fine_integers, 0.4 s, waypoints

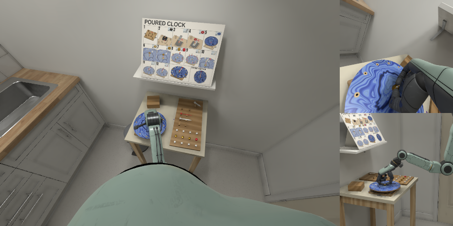R 620 -39 42, 4 0 -100, 100 -6 4, 5, tips 22 38 128, 24 71 130, 8 53 81, -13 50 72. Base. Head -17 53. Camera 101 -22 822, 58 -18 -80, -30 -96 0
62037,-3950,4219,22650,21382,494,520,2238,3764,12802,2415,7125,13025,838,5262,8084,-1328,4960,7203,0,0,0,-2995,9201

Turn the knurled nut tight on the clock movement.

61863,-4007,4160,27205,14796,325,0,2292,4070,12695,2464,6808,12908,839,5263,8098,-1326,4902,7158,-4,0,-3,-2984,9200
